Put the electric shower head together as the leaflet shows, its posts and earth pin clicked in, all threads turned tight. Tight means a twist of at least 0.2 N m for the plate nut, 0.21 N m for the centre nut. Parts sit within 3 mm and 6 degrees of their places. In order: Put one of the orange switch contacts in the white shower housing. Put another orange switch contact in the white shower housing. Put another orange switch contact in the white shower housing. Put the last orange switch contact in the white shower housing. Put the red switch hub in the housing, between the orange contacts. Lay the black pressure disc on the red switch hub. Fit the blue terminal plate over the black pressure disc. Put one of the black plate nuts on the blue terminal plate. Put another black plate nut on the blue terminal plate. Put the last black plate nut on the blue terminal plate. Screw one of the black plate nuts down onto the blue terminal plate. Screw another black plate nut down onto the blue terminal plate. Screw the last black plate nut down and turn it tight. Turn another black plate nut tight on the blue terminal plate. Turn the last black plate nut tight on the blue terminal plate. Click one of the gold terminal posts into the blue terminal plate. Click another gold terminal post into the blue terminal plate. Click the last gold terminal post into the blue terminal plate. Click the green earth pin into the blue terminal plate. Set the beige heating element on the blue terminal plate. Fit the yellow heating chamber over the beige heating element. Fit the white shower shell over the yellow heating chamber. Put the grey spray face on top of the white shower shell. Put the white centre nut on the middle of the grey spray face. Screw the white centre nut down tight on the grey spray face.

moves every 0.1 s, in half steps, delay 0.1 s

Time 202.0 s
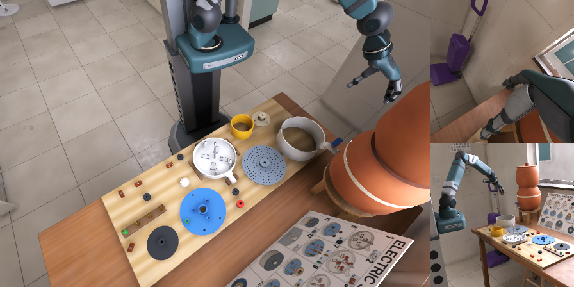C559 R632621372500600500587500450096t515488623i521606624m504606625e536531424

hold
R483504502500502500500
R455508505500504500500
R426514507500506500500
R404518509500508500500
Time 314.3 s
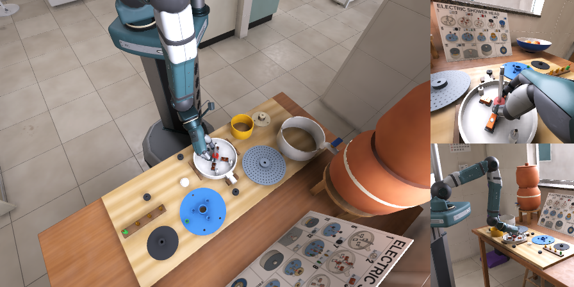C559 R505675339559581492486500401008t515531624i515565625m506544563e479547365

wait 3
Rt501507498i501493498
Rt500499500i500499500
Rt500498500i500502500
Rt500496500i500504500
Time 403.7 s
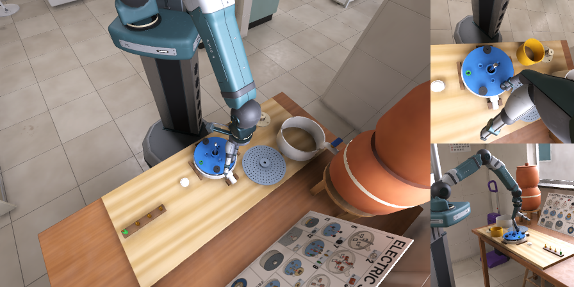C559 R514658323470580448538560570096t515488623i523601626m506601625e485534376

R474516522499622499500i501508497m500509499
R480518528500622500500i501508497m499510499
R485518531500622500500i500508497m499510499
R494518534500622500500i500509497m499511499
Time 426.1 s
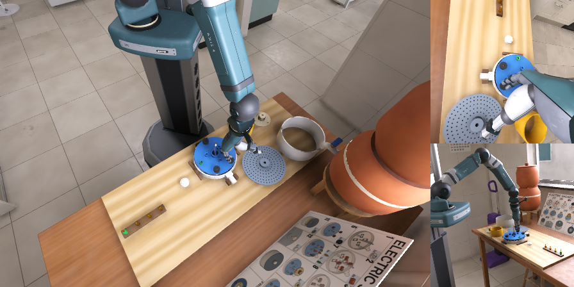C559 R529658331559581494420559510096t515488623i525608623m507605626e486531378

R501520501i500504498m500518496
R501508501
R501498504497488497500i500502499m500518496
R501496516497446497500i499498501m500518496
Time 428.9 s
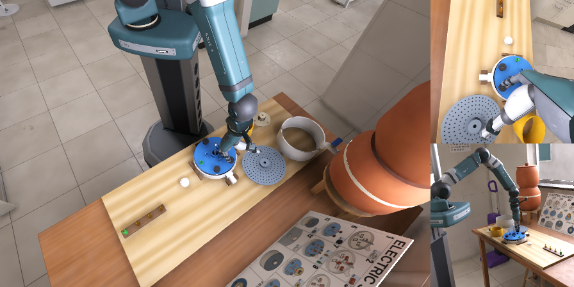C559 R528658331558581496419558511096t515488623i524603625m510609624e486531378

R511510500i500503499m498506502
R511494503493496496500m497505502
R510494516494458494500
R505498531494418494500m495499501
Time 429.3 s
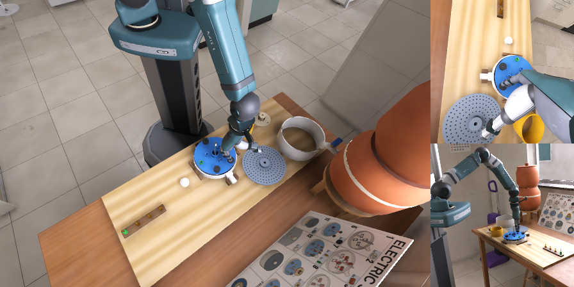C559 R530657333559581502419559500096t515488623i524605625m509615625e485530379

R498498544496396496500m496496501
R493498548497390497500m497495501
R489498549499390499500m500494499
R482496551500388500500m501496499
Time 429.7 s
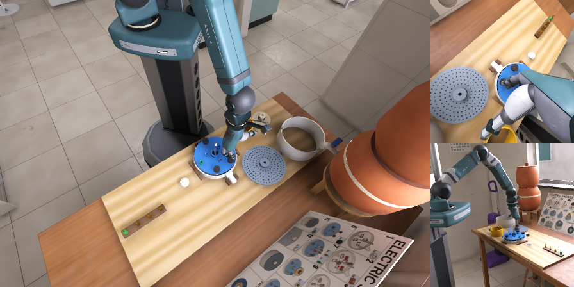C559 R528656344542580543444560443096t515488623i524605625m505609626e485526381

R472498552500388500500m502498499
R465498550500388500500
R461498546500390500500
R455498540500392500500
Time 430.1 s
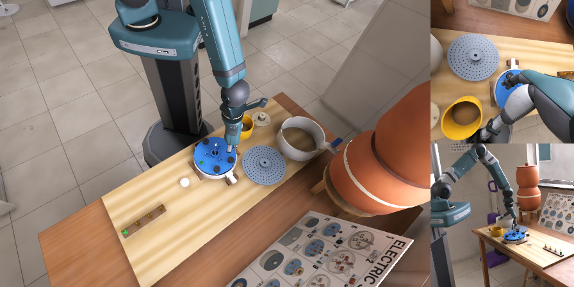C559 R519656355498580560503560420096t515488623i524605625m507607625e483523383

R447500531500392500500
R441500523501392501500
R439500514501394501500
R440500507500396500500
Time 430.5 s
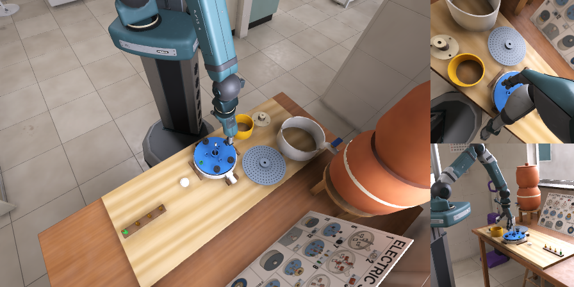C559 R506655359457580541558560445096t515488623i524605625m507607625e481520385

R442502497500398500500
R447500485501398501500
R451502475501396501500
R458502471500396500500
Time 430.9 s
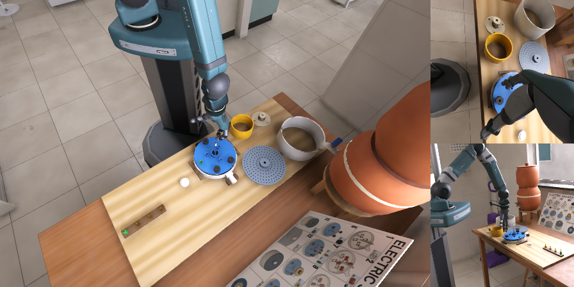C559 R494656355440580501580560499096t515488623i524605625m507607625e478518384

R468502467500398500500
R481502466500396500500
R491504464501394501500
R501504469500392500500
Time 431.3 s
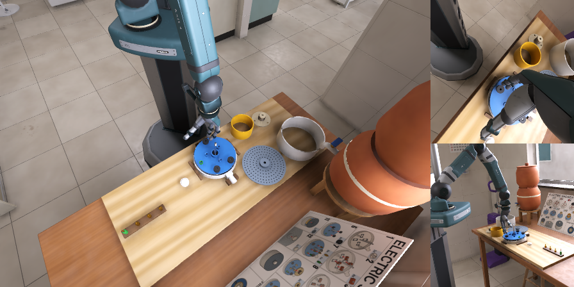C559 R490656346456580459559560554096t515488623i524605625m507607625e476518382

R510502476500390500500
R519502485500396500500
R514502492500434500500
R507500496500474500500
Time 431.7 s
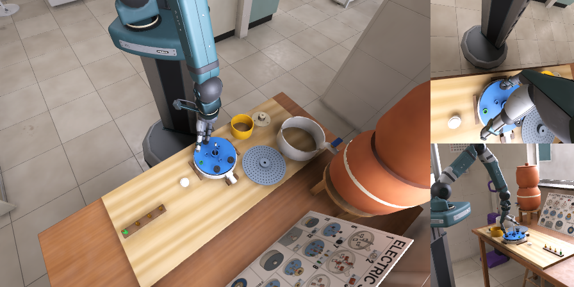C559 R494657342491580441512560579096t515488623i524605625m507607625e476519382

R501500499
hold
hold
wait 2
R497512500500502500500
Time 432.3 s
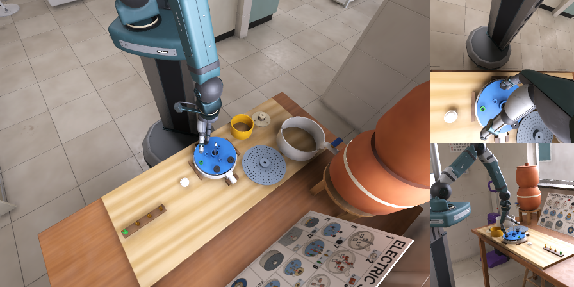C559 R494657342492580440510560579096t515488623i524605625m507607625e476519382

R494520500500510500500
R484520501500550500500m500502500
R474518505499592499500m500504500
R469518511499614499500m501505500
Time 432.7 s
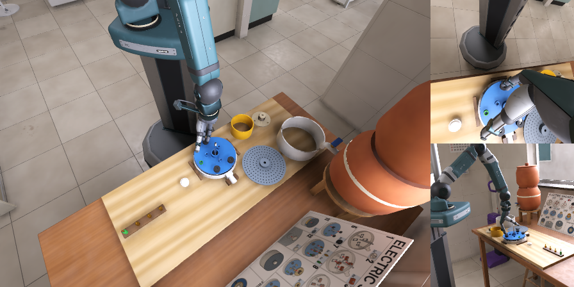C559 R491658343472580447536560572096t515488623i524603625m506602625e476520381

R470516518497620500500i500504499m501506500
R475516523497620500500i500504498m501507500
R480518528499620499500i500505498m501508500
R485518531500620500500
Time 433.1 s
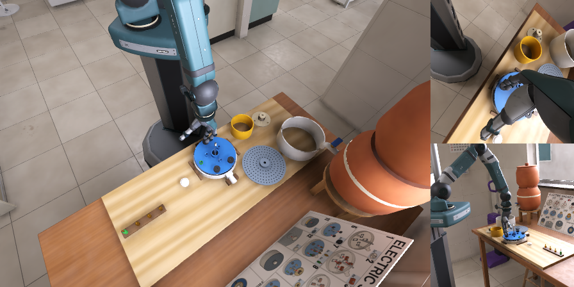C559 R486658350442580485578560519096t515488623i525603625m506603625e474519380

R492518532500620500500m501509499
R501518533503622500500i499506498
R508518531504622502500i498506498m500510499
R515518530504622502500i498507497m500511499
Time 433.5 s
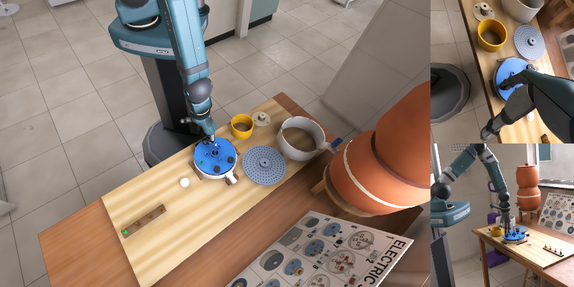C559 R487658358452581533566558452096t515488623i525603625m507603626e473518381

R519518526504620502500m500512499
R524516519507620502500i498508497m500513498
R528516512508620503500i498508497m501514498
R531516506508622503500m501515498
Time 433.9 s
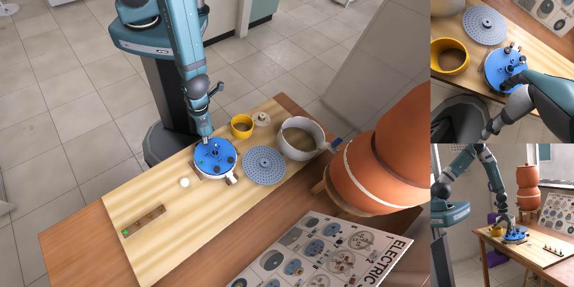C559 R495658362496582558508558419096t515488623i523604624m506602626e473517382

R533516499508620503500m501516498
R530516494507620502500i499505498m501517497
R529518487506620503500i500503499m502517497
R523518481506620503500i500501500m502518497
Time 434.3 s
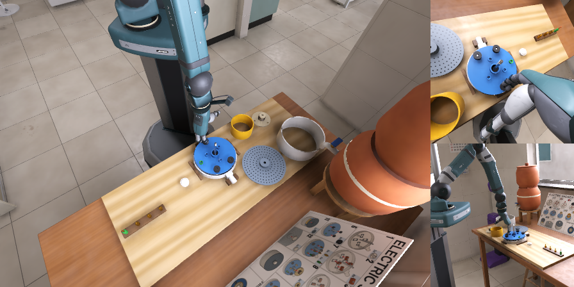C559 R503658359543580541445560442096t515488623i523605624m505603625e475517383

R519518476504620502500i500498501m503518497
R512518472503620500500i500497501
R508520473501612501500m502519496
R506518480500574500500i499497501
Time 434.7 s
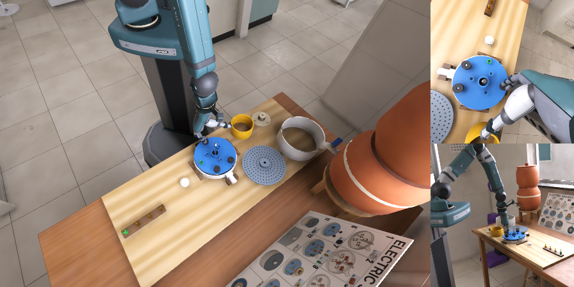C559 R505658352560580497420560504096t515488623i523603625m507603625e477518383

R504518493i500500501m501520496
Ri501503500m501520496
Ri501504499m501521496
R503516500
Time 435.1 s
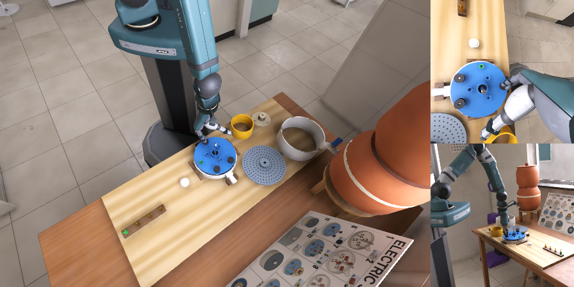C559 R505658351558581491421559515096t515488623i523604625m507604625e477518383

R503504500m500522495
R503492503497492497500i501503499m500522495
R501494516497452497500i500501500
R498500527497410497500m500514496
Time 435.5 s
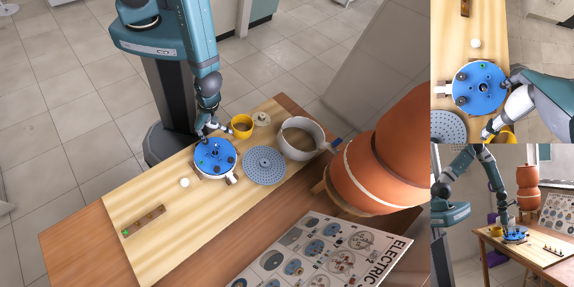C559 R506656352560580498420560504096t515488623i524607624m507617624e476516385

R492504532499386499500m500508497
R485504531499380499500m500505498
R478504526499378499500m500502499
R473504523499380499500m501500500
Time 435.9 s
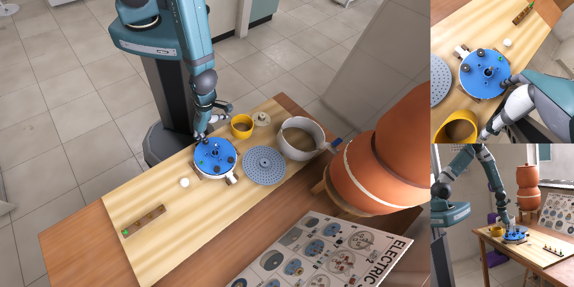C559 R503656360542580543444560443096t515488623i524606624m505617623e474515384

R469504516499380499500m502498500
R467504509500378500500m502497501
R466504502500378500500m501496501
R466502496500380500500m501496501
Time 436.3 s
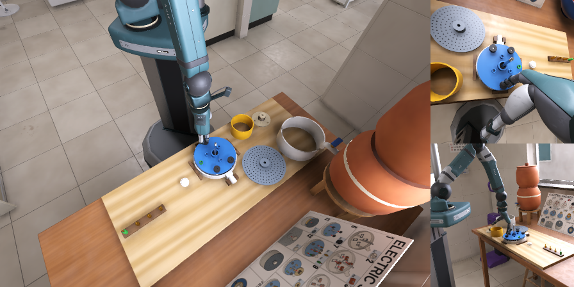C559 R494656363494580560508560420096t515488623i524606624m507613624e472516383

R468500489500382500500m500496501
R472500482500382500500m500495501
R475500477500382500500m499496501
R481500471501380501500
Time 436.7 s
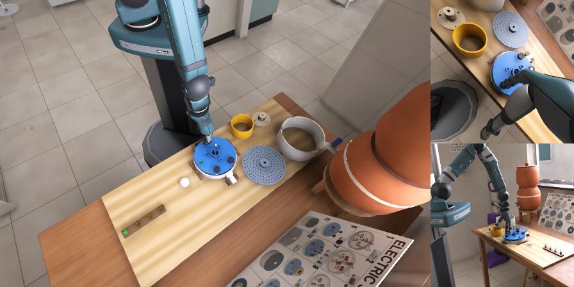C559 R487656358451580534565560454096t515488623i524606624m507607625e472517381

R488500467501380501500
R495500466500382500500
R502500468500382500500
R509500469500382500500
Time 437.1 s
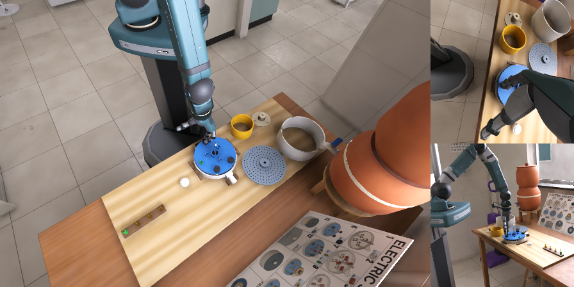C559 R485656349442580485577560520096t515488623i524606624m506606626e473518381

R516502471500382500500
R523502475500380500500
R529500481500382500500
R529502487500390500500
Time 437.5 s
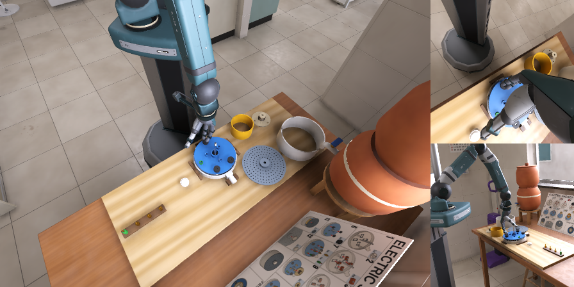C559 R491657343473580446535560572096t515488623i524606624m506606626e475519382

R519514493500428500500
R504524499500480500500
R489520503499544499500m500502500
R474520505499592499500
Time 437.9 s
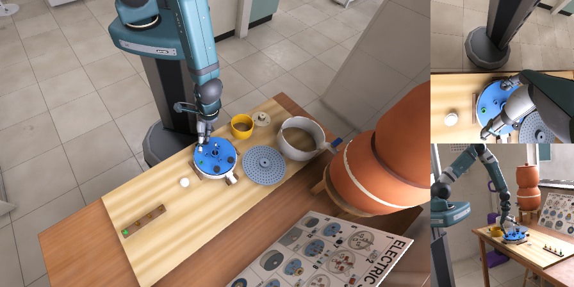C559 R493658343484580443521560578096t515488623i524603625m506602626e476520381

R471518511497616500500m501506499
R471518516497622500500m501507499
R474518522496622498500i500505498m501508499
R480518528497622500500
